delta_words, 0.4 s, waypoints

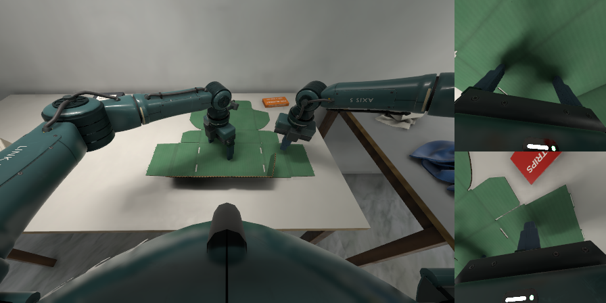R 200 444 417, -8 99 9, 95 10 -28, 0. L -26 460 424, 0 100 0, 64 0 -77, 99. Base. Head 0 49. Camera 475, 0 75 66, 100 0 0

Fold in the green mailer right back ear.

R right 27 down 11 away 68 tipnear 5 cw 12 tipright 3 L down 14 near 2 tipaway 0 open 1 B500500500
